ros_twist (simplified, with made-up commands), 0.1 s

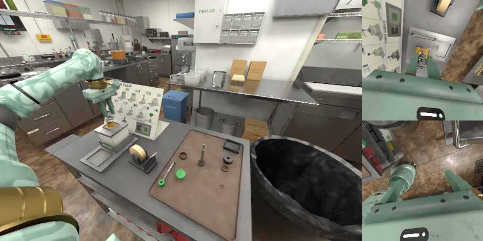R 355 -446 298, 0 0 -100, 0 -100 0, 110. L 396 578 215, 1 -1 -100, -99 -12 -1, 23. Base. Head 31 34. Camera 160 47 496, 71 43 -56, 52 -85 0

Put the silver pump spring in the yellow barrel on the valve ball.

right_twist: {linear: {x: 0.000, y: 0.000, z: 0.000}, angular: {x: 0.00, y: 0.00, z: 0.00}}
right_gripper: {position: 0.110}
left_twist: {linear: {x: -0.010, y: 0.048, z: -0.007}, angular: {x: 0.00, y: 0.00, z: 0.00}}
left_gripper: {position: 0.019}
cmd_vel: {linear: {x: 0.000, y: 0.000}, angular: {z: 0.00}}
head: {pan: 0.00, tilt: 0.00}
